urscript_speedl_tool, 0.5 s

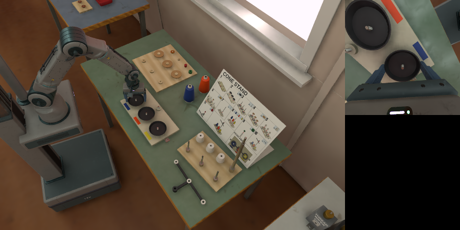R -213 1198 956, 0 100 0, -100 0 -3, 95. Base. Camera 1236, 0 82 58, 100 0 0

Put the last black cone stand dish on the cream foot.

speedl(in_tool([0.000, 0.000, 0.001, 0.00, 0.00, 0.00]), a=5)
rq_move(1)
set_base([0.000, 0.000, 0.000])
